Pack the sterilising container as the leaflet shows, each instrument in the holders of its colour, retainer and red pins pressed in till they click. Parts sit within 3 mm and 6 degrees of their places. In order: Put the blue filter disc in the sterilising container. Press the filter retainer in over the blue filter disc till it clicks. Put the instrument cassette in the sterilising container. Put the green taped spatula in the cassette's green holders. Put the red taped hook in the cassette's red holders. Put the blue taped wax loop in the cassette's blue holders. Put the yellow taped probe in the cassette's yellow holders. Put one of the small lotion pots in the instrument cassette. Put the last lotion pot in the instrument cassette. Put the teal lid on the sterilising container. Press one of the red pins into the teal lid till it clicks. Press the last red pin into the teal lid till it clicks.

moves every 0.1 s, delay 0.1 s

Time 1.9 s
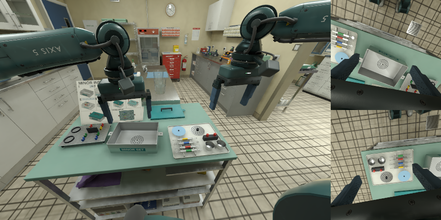C534 R553553332500600499403500477110e607497281 L471560324499600499403499478110e408515286

hold
B504502498
B515508492
B529515484
B540521478
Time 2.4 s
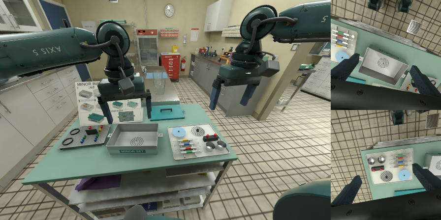C533 R553552333500600500403499477110e608497281 L471559324499600500403499478110e408515285

B546524475
B547525475
B542522478
B531516483
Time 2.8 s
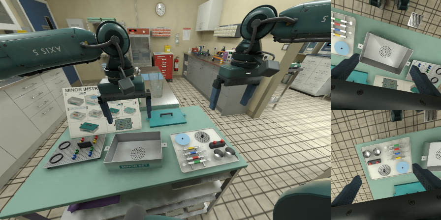C534 R553553332500600499403500477110e609497280 L471560324499600499403499478110e409515283

B517509490
hold
hold
hold
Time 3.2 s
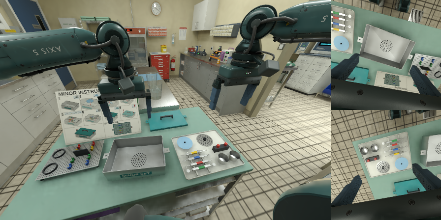C534 R553552333500600499403500477110e607497281 L471560324499600499402499478110e408515286

hold
hold
hold
hold
hold
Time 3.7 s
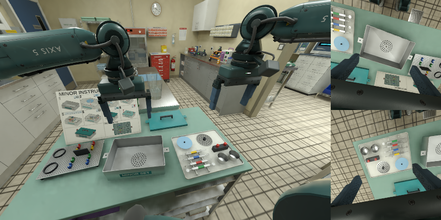C534 R553553332500600499403500477110e607497281 L471560324499600499403499478110e408515286

R502500501500501500500
R505499501501503501500
R508498502502506503500
R512497502502508504500
R515497503502510504500e512507489
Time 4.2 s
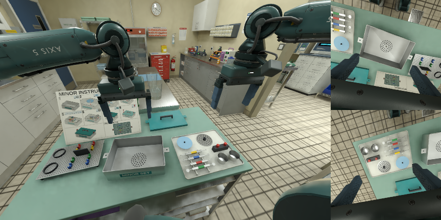C534 R555552333498600501402498482110e609499280 L471560324499600499402499478110e408515286

R517497504502512505500e513508487
R519498504502513507500e516513485
R521499503502515508500e518518484
R522500503502516509500e519522485
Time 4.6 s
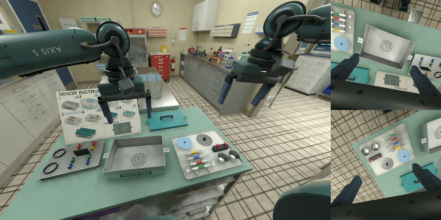C534 R563551335488599505401488502110e618505272 L471560324499600499403499478110e408515286

R521503504502517511500e519526486
R518506504501517512500e518529487
R515508504500517513500e517533490
R511510505499516514500e515537494
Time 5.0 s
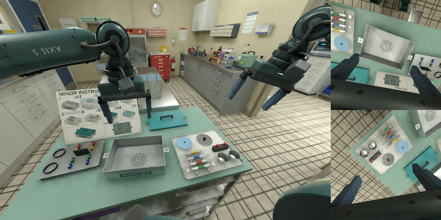C534 R571552336476596512406474524110e624515268 L471560324499600499402499478110e408515286

R505512507498515515500e512540498
R498514508497514515500e508541504
R491514510496512515500e505541508
R483513511495510516500e500540515
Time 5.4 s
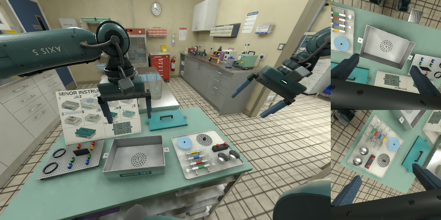C534 R573557339458589517423455545110e629532267 L471559324499600499402499478110e408515286

R475513512494507515500e496540520 Le500500500
R468512512494504513500e491538526
R460509513494502511500e486532532
R458511512494499507500e483526533
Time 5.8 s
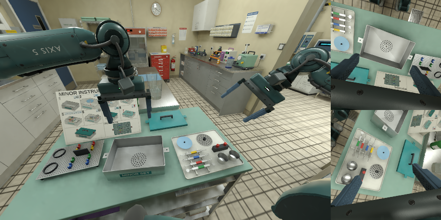C534 R563562344441579515440444557110e628550276 L471559324499600499402499478110e408515286

R457512510495496503500e480518535
R459515508495494498500e478511535
R463517506496492494500e477503534
R468519504498490491500e478499530
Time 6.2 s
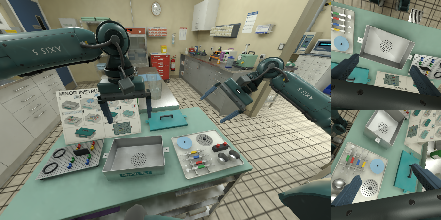C534 R544568348437577505440447559110e619558291 L471559324499600499402499478110e408515286

R474520503499490489500e478496527
R478519503500491487500e479490525
R482517503501491486500e479489523
R485514503502491485500e479488521
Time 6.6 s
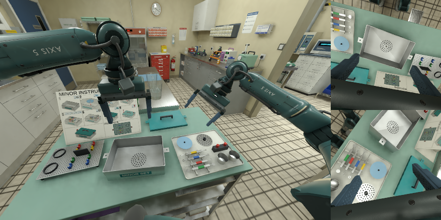C534 R531577350453588494422462549110e607555306 L471560324499600499403499478110e408515286

R489512504503492485500e481484518
R492510505503493486500e483483515
R495508505503494487500e484483513
R497506505504495487500e485485511
